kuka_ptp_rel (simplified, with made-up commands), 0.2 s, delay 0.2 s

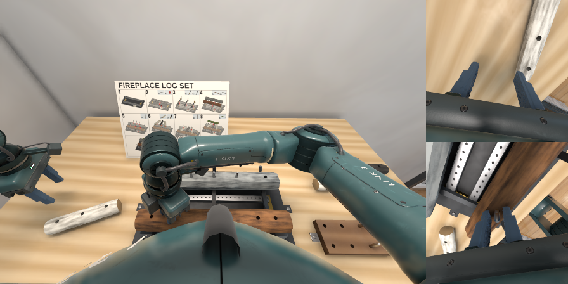R joints 71 -3 -86 105 -102 91 -30, 253 121 114, -12 12 -99, -69 -72 0, 20. L joints 77 98 -90 114 -94 76 -56, 316 474 101, 1 0 -100, -95 -30 -1, 58. Torso joints 397. Base. Head 2 46. Camera 110 3 526, 69 2 -72, 3 -100 0

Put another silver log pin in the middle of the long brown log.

R: PTP_REL {A1 1.94, A2 2.50, A3 3.16, A4 2.98, A5 3.01, A6 1.83, A7 0.27}
R: GRIP(24.5)
L: PTP_REL {A1 0.03, A2 -0.06, A3 0.06, A4 0.08, A5 -0.05, A6 0.12, A7 0.15}
